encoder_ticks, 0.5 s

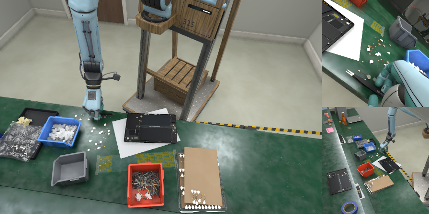R joints -4 54 -10 125 -42 -40 12, 734 -20 -4, 0 0 -100, 86 51 0, 9, tips 17 30 106, 18 64 107, 6 43 74, -10 40 66, -22 39 60. Torso joints 591. Camera 1018 480 765, -51 -30 -80, -56 83 4
1999,2658,1938,3469,1575,1590,2186,9,17,30,106,18,64,107,6,43,74,-10,40,66,-22,39,60,591

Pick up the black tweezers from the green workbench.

1997,2662,1937,3469,1579,1588,2184,2,17,35,106,19,59,108,6,43,74,-10,40,65,-21,39,60,591
